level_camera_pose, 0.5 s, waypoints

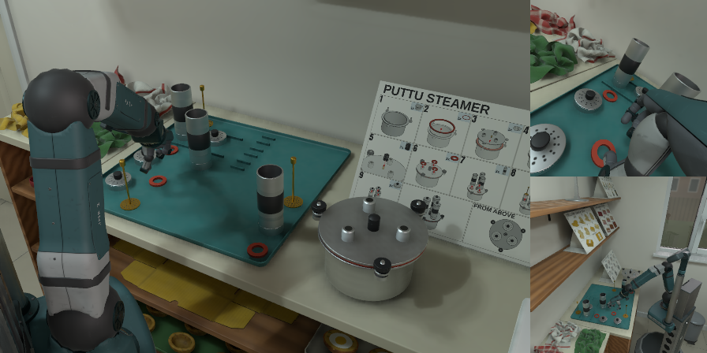R -281 723 1148, -23 97 12, 40 -2 92, 30, tips 15 15 109, 16 78 108, 6 43 74. Base. Camera 781, -1 56 83, 100 2 0
R430681537477597512540498592030t500500500i500500500m500500500 B500500500

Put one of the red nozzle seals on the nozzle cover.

R429687537477597512539498592031t500500498
